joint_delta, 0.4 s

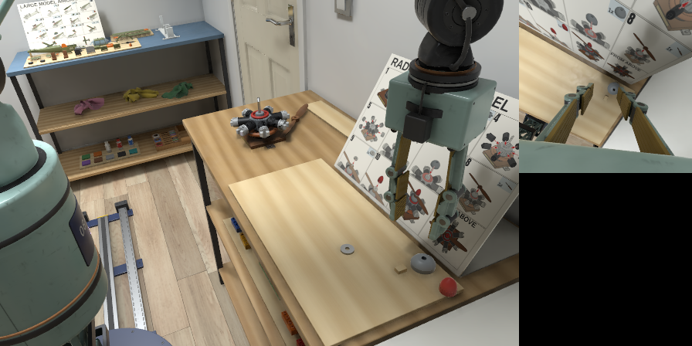R joints 27 44 106 2 31 -49, 705 -335 905, -1 2 -100, 36 -93 -2, 61. Torso joints 166. Camera 292 -753 1353, 26 80 -53, 93 -36 -9

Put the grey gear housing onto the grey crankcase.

R514527487487478505500
